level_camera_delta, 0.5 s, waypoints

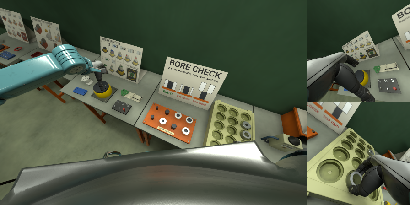R 445 688 102, 0 100 0, 65 0 76, 42, tips 15 17 124, 22 74 125, 4 75 125. L -258 415 401, 0 100 0, 11 0 -99, 96, tips 15 12 123, 21 -106 124, 4 -106 125. Base. Camera 1623, 0 85 53, 100 0 0

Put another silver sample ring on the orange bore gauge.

R486457512500500500485t504540487i499474492m500487496 L501500500 B500500500
